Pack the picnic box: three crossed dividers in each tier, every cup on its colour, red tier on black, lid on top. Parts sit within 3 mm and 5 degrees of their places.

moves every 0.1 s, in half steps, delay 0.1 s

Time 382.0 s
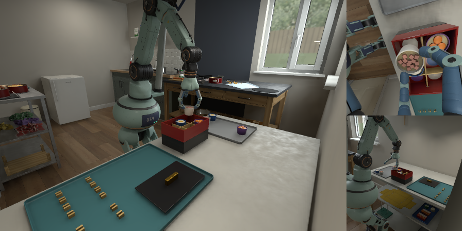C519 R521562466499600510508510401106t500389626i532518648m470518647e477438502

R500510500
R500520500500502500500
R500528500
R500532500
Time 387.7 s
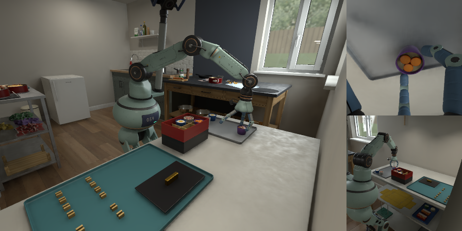C519 R595593471494600501600506501112t500389626i535520647m465520647e528487495

Ri495497499m506497499
Ri492496498m508497498
Ri491496498m510497498
Ri490498498m510499498
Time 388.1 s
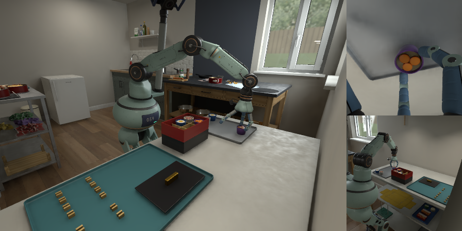C519 R595593471494600501600506501106t500389626i532517647m468517647e528487495

Ri489499498m511500498
Ri489501498m511501498
hold
hold
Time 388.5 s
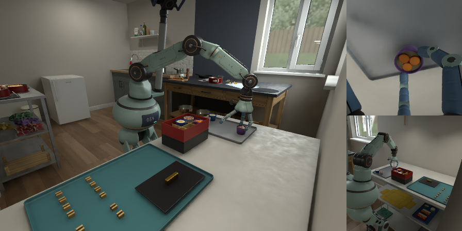C519 R595593471494600501600506501106t500389626i531517647m469518647e528487495

R500480500
R498456499
R490436497
R478424494
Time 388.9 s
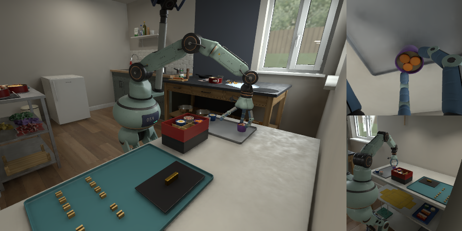C519 R595587471494600501600506501106t500389626i531518647m469518647e527484495

R456422485500498500500
R433430477
R417442473499498502500
R409454472
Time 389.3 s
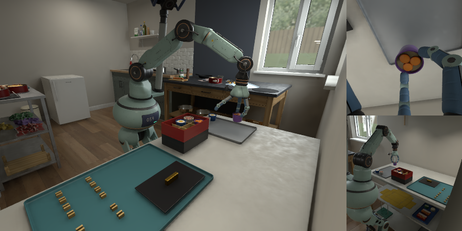C519 R584571467495600500600505502106t500389626i531518647m469518647e518470495

R407460471501498503500
R404466469
R403472467501498503500
R402474468500498504500
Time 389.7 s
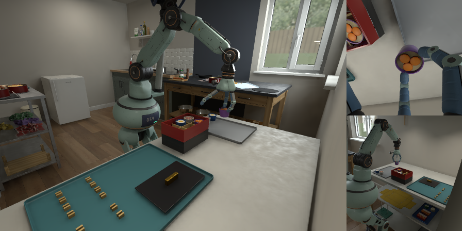C519 R563563460494600501600506504106t500389626i531518647m469518647e503456495

R402478468500498504500
R400482467
R398484467501498503500
R400486467
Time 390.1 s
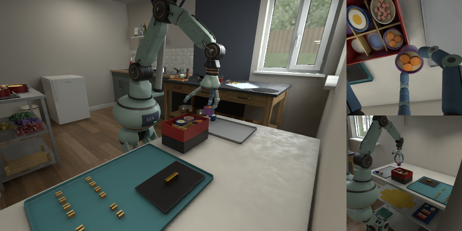C519 R541559452493600501600507505106t500389626i531518647m469518647e490447495

R400490467498498504500
R400494467498498504500
R398498467
R402502468501498503500
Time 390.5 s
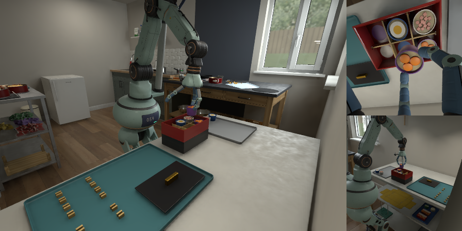C519 R519557445492600501599508507106t500389626i531518647m469518647e480441496

R410510470
R422516473
R445522480
R469524490499498502500
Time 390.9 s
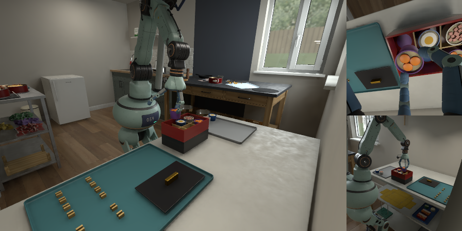C519 R500559439491600501599509507106t500389626i531518647m469518647e473440495

R487516496
R496506500499500502500
hold
hold
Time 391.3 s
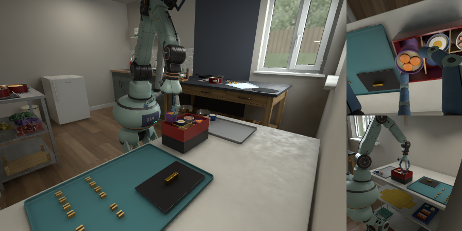C519 R497562438491600501599509508106t500389626i531518647m469518647e473440493

R502510501497500501500
R502522501
R502528501498502499500
R500530500
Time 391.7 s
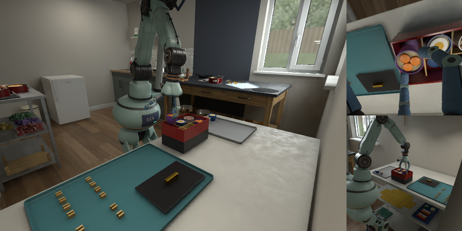C519 R498566438490600499599510508106t500389626i531518647m469518647e474441492

R500534500
R500536500
R500532500
R500526500
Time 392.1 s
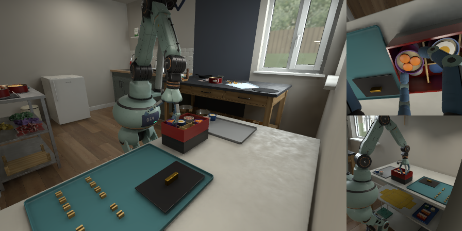C519 R498573438490600499599510507106t500389626i531518647m469518647e476444488

R500520500
R500516500
R500508500
hold
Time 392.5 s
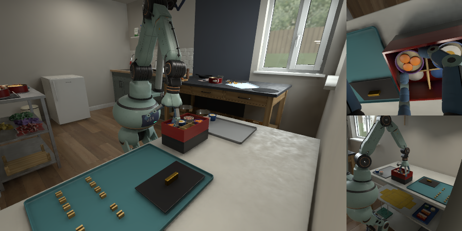C519 R498577438491600499599509507106t500389626i531518647m469518647e478446485

hold
Ri505503500m495503500
Ri506503500m494503500
Ri506503500m494504500
Rm496502500
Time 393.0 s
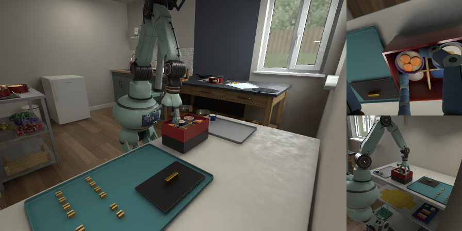C519 R498577438491600499599509507111t500389626i534520647m466520647e478446485

Ri500501500m500500499
Ri499500500
hold
Ri499499499
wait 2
R500480500
